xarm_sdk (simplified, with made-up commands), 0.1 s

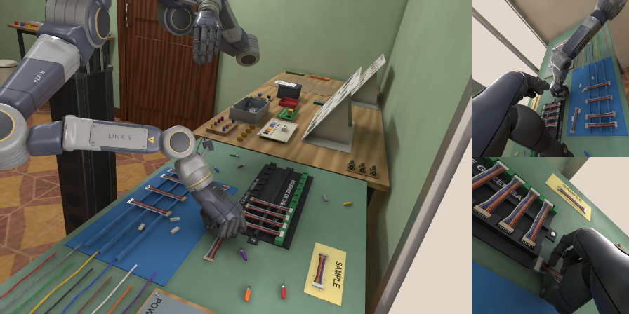R 466 -248 2, 2 0 -100, 100 -2 2, 2, tips 18 35 106, 20 60 108, 7 43 67, -10 40 59, -21 40 54. L 249 40 319, 10 -24 -97, -37 89 -26, 96, tips 15 12 123, 21 -106 124, 4 -106 125, -13 -107 122, -28 -104 102. Base. Camera 633 -815 490, -24 87 -44, 94 33 12
right.set_servo_cartesian([465.6, -247.6, 2.0, 179.0, -0.3, 88.8])
right.set_gripper_position(14)
right.move_thumb(17.7, 35.0, 106.4)
right.move_index(19.5, 59.8, 108.5)
right.move_middle(6.7, 43.3, 66.9)
right.move_ring(-9.5, 40.2, 59.1)
right.move_little(-21.2, 40.5, 53.8)
left.set_servo_cartesian([248.7, 39.6, 318.8, -165.1, -0.2, -157.3])
left.set_gripper_position(850)
left.move_thumb(15.1, 12.0, 123.1)
left.move_index(21.1, -105.7, 124.2)
left.move_middle(4.0, -106.2, 125.3)
left.move_ring(-12.5, -106.9, 121.5)
left.move_little(-28.1, -104.4, 102.2)
base.move(0.0, 0.0, 0.0)

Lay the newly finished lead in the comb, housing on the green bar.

right.set_servo_cartesian([465.1, -247.8, 8.9, 179.0, -0.3, 88.9])
right.set_gripper_position(0)
right.move_thumb(19.6, 48.5, 98.9)
right.move_index(21.3, 46.3, 99.8)
right.move_middle(6.7, 43.3, 63.9)
right.move_ring(-9.6, 40.7, 57.4)
right.move_little(-21.2, 41.5, 51.8)
left.set_servo_cartesian([248.7, 39.7, 318.8, -165.1, -0.2, -157.3])
